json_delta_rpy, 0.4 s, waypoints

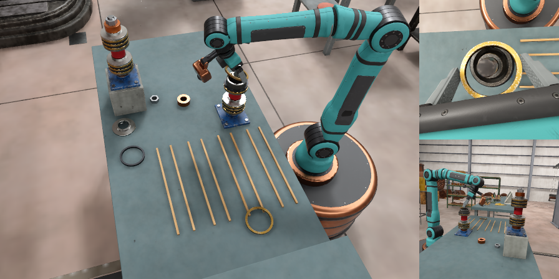R 453 -179 255, -45 -8 -89, -17 99 0, 100. Camera 890 746 1111, -22 -58 -79, -95 30 4

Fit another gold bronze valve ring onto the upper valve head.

{"arm": {"position": {"x": -0.1, "y": -0.1, "z": -20.8}, "rotation": {"roll": 0.0, "pitch": 0.0, "yaw": 0.4}, "grip": 0.76}}
